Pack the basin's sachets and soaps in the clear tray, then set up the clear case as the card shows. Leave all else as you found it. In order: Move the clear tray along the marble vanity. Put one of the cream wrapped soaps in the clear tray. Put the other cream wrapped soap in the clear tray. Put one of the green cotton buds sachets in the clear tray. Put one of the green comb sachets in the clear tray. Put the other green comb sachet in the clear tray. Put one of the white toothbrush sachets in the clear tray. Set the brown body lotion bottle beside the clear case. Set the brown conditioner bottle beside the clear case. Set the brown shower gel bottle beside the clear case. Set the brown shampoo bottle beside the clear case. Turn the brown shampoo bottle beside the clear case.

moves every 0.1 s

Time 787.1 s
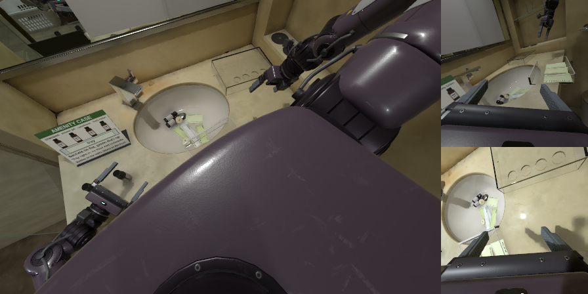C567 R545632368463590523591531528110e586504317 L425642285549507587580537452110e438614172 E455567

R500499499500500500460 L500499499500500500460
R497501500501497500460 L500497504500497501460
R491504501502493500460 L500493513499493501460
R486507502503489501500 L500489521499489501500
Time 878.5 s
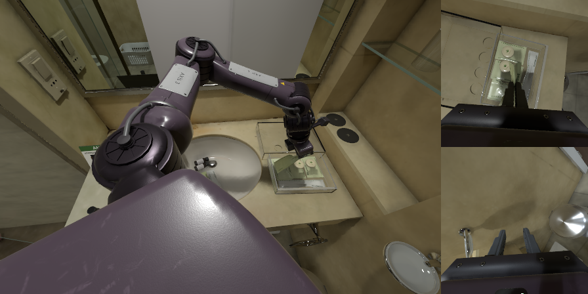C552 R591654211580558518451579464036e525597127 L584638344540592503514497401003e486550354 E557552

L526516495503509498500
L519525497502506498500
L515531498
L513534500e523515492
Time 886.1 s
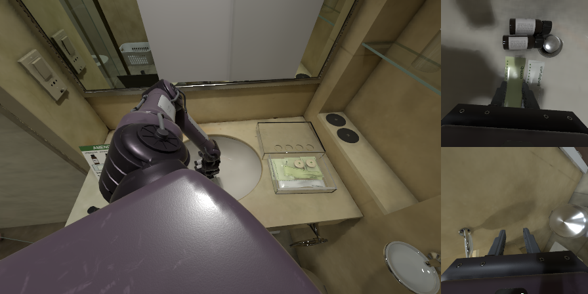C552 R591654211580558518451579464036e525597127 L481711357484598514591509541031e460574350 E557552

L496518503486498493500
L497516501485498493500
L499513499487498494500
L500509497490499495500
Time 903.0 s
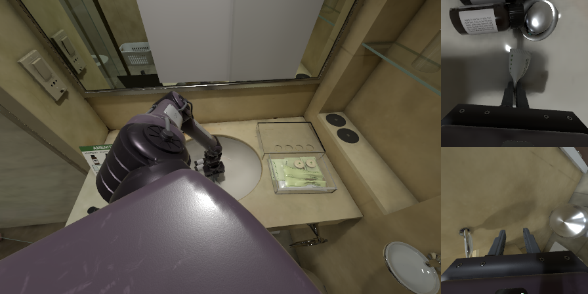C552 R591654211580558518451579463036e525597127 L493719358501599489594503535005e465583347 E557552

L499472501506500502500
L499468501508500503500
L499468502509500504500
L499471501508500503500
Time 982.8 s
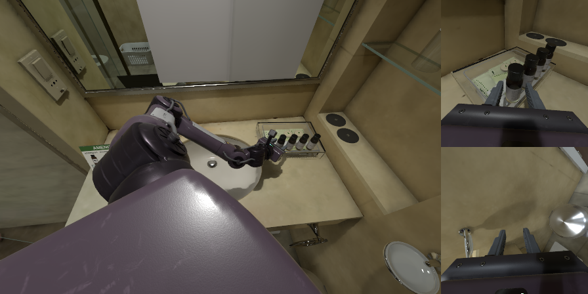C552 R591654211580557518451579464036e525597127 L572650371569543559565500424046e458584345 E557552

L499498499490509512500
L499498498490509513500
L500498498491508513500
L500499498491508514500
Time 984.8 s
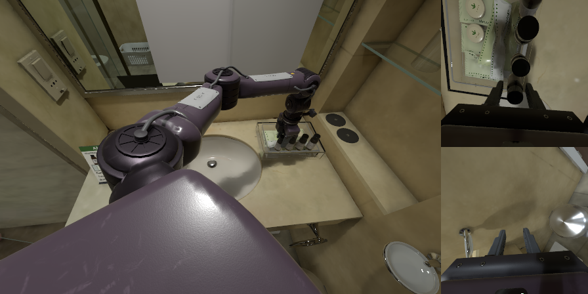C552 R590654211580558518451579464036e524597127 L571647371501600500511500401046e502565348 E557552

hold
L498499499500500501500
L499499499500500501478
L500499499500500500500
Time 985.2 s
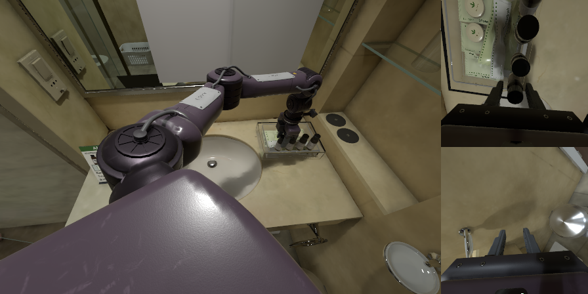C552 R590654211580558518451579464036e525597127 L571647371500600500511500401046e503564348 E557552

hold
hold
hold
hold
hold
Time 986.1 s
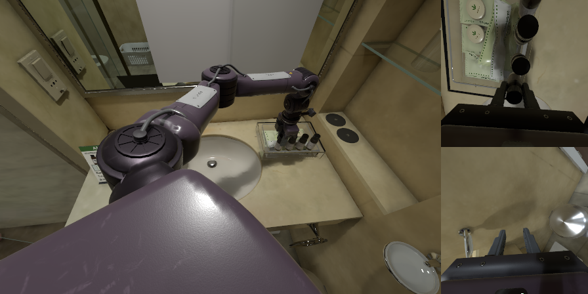C552 R590654211580558518451579464036e524597127 L570647371503600500511500401031e500564349 E557552

L498499499499469498500e496489503
L499499499497455499500e501491501
L500499498497451500500e504489500
L500499499498451500500e504485500
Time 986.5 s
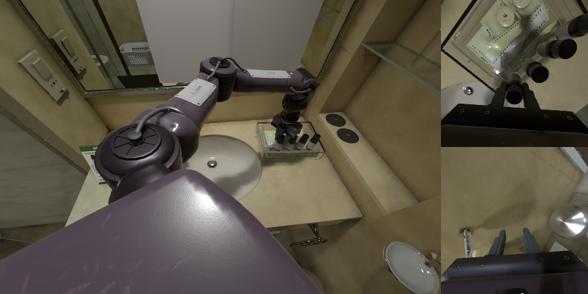C552 R591654211580558518451579464036e525596127 L570647371505600500572496431031e498559350 E557552

L499499498498451500500e503491500
L499499498497451500500e502497499
L499499499497451500500e503498499
L500499499497451500500
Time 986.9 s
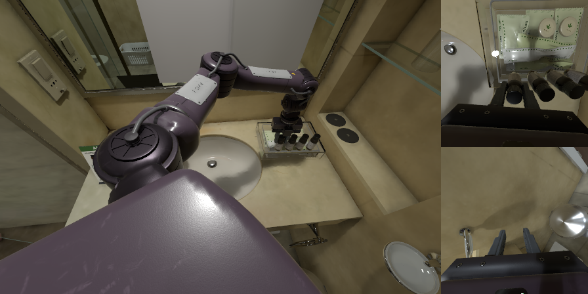C552 R590654211580558518451579464036e525597127 L570647371505600500599495490031e499556351 E557552

L500499499498451500500e502501499
L499499499498451500500
L499499499497451500500e502499499
L499499500497451500500
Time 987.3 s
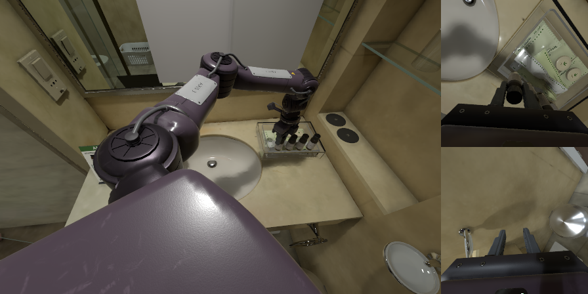C552 R590654211580558518451579464036e525597127 L570647371505600500573496569031e499556351 E557552

L500499499497451500500e503500499
L499500498498462502500
L501500498499483504500e517495494
L501500499500496505510
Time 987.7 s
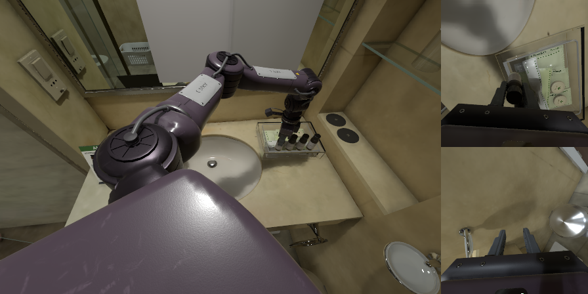C552 R591654211580558518451579464036e525597127 L571647370501600499537500593031e502556349 E557552

L501499499501500503507
hold
hold
hold
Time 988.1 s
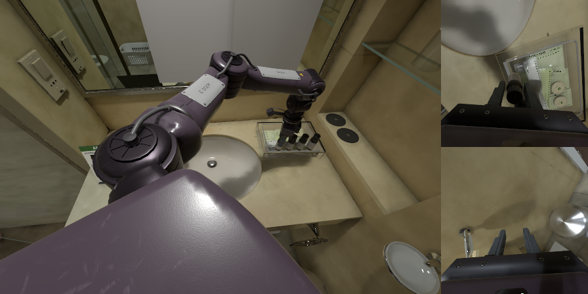C552 R590654211580558518451579464036e525597127 L571647370500600500537500593038e505555349 E557552

hold
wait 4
L498500499
hold
L498499499
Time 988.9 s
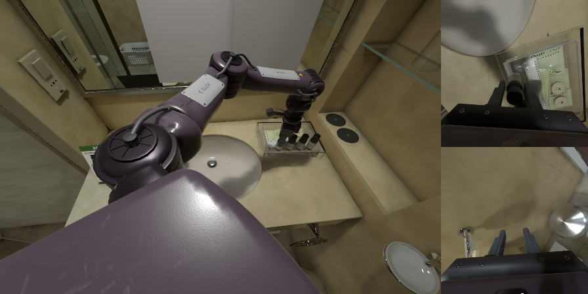C552 R590654211580558518451579464036e525597127 L571647370500600500537500593038e504555349 E557552

hold
hold
L496488501e498490501
L491475502e492478504
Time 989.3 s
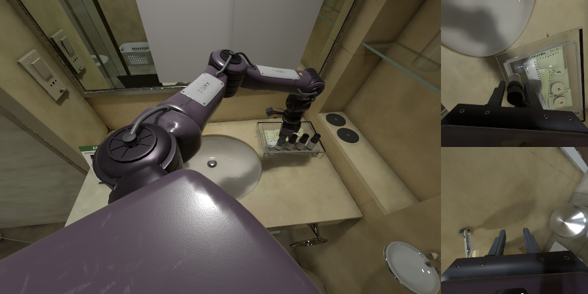C552 R590654211580558518451579464036e525597127 L570646370500600500537500593038e503553349 E557552

L487465503e488471504
L485460505e486469503
L484458505e486470501
L485459505e486471499
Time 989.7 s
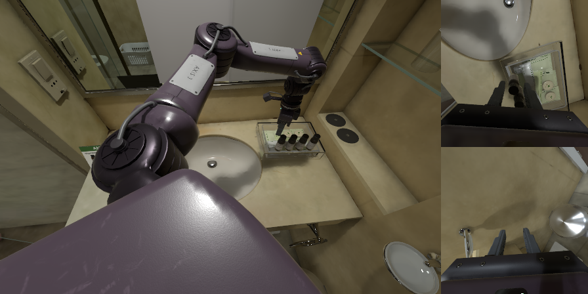C552 R590654211580557518451579464036e525597127 L564629373500600500537500593038e496540351 E557552

L487464504e490474497
L490472502e494481497
L495484501
hold
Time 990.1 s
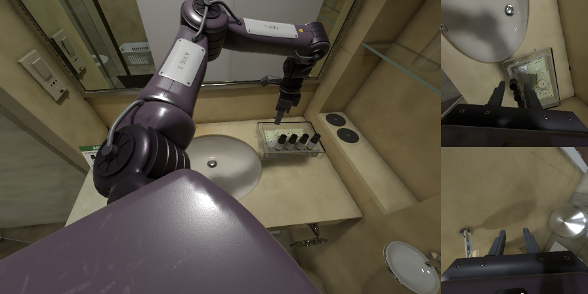C552 R591654211580558518451579464036e525597127 L560617375500600500537500593038e492531350 E557552

hold
L499500499
hold
hold
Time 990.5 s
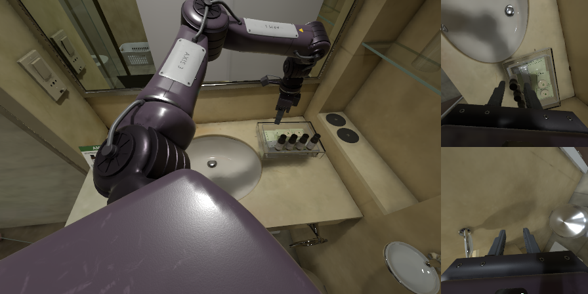C552 R591654211580558518451579464036e525597127 L560617375500600500537500593038e492531350 E557552

hold
hold
hold
hold
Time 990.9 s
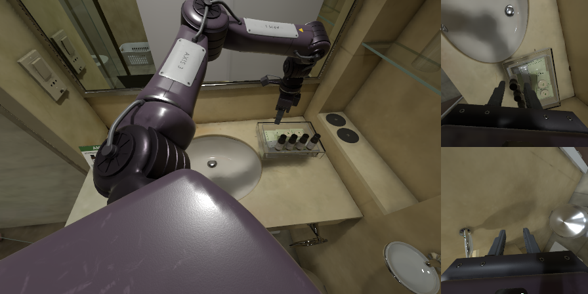C552 R591654211580558518451579464036e525597127 L560617375500600500537500593038e492531350 E557552

hold
hold
hold
hold
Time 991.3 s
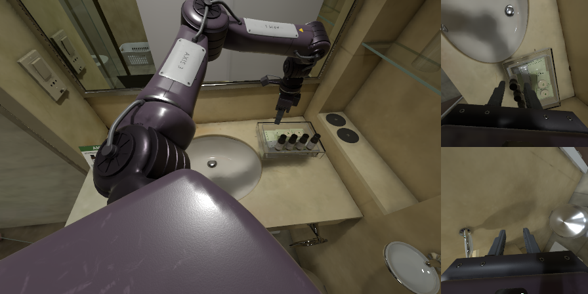C552 R591654211580558518451579464036e525597127 L560617375500600500537500593038e492531350 E557552

done
